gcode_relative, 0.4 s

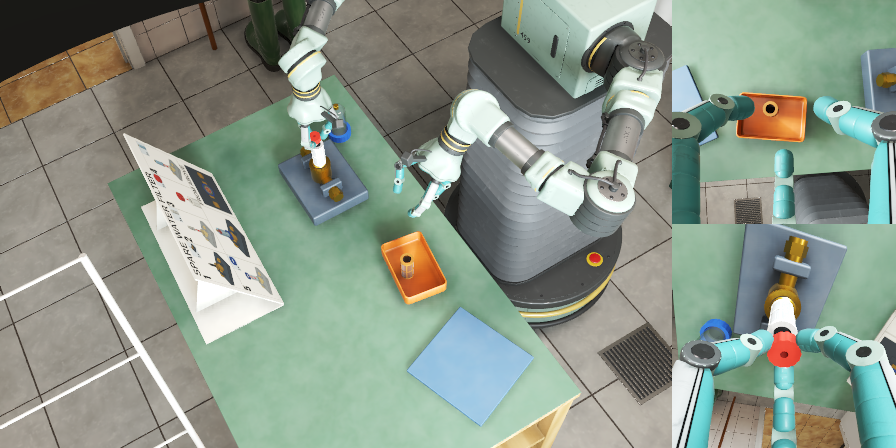R 616 -120 197, 1 0 -100, 96 -27 1, 22, tips 0 -18 146, 17 10 146, -16 9 146. L 541 173 252, 54 -5 -84, 35 -90 28, 55, tips 0 36 146, 31 -18 147, -31 -18 146. Camera 1020 938 1603, -20 -50 -84, -87 49 -9

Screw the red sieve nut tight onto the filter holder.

T1 G91 G1 X-0.4 Y0.1 Z-10.7 A0.0 B0.0 C0.0 S6.7
T2 G91 G1 X0.0 Y0.0 Z0.0 A0.0 B0.0 C0.0 S55.6
